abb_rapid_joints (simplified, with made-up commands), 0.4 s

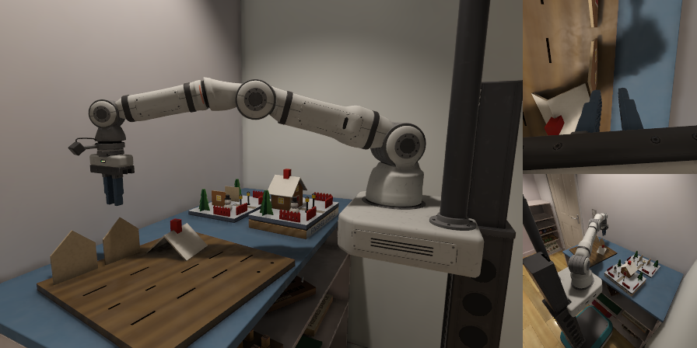R joints -31 68 33 0 79 -59, 709 388 171, 0 0 -100, 100 0 0, 20. Torso joints 601. Base. Camera -17 958 387, 45 -88 -17, -89 -45 0
MoveAbsJ [-30.9,67.8,33.3,0.0,78.7,-59.0], v10, fine, tool0;
g_MoveTo 20.2;
Set_torso [601.4];
Set_base [0.0,0.0,0.0];

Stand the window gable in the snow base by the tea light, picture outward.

MoveAbsJ [-31.3,65.7,37.9,0.0,76.2,-56.2], v50, fine, tool0;
